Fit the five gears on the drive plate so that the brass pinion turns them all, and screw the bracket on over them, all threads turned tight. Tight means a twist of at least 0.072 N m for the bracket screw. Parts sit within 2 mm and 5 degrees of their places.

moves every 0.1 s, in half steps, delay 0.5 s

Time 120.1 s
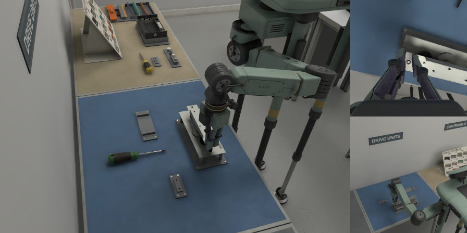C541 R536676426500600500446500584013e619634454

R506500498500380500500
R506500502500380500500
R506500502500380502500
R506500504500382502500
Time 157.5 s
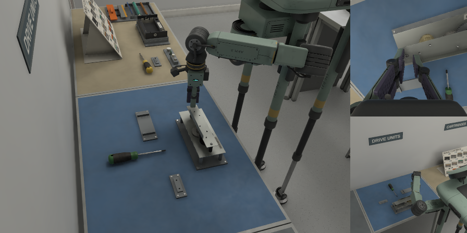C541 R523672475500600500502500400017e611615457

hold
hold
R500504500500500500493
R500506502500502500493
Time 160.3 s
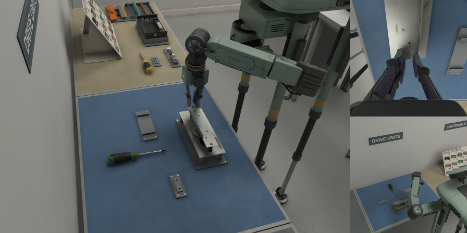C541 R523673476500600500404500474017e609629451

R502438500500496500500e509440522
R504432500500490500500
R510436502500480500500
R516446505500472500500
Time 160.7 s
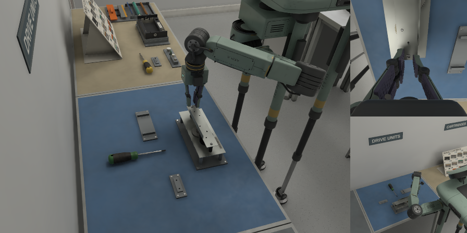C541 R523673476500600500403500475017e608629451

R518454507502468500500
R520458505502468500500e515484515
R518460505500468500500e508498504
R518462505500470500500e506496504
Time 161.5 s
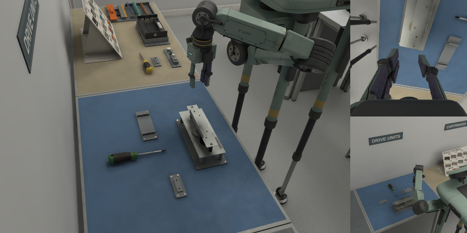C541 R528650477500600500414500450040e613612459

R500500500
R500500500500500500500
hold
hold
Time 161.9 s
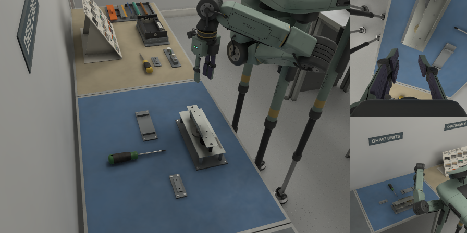C541 R530644478500600500423500437040e614612459

hold
hold
hold
hold
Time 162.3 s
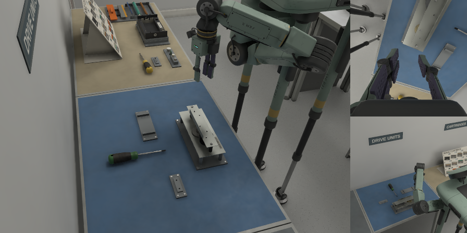C541 R530644478500600500423500436040e613612459

hold
hold
hold
hold
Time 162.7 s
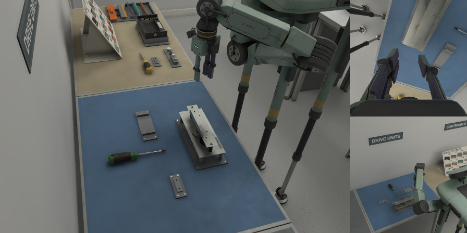C541 R530644478500600500423500436040e613612459

done
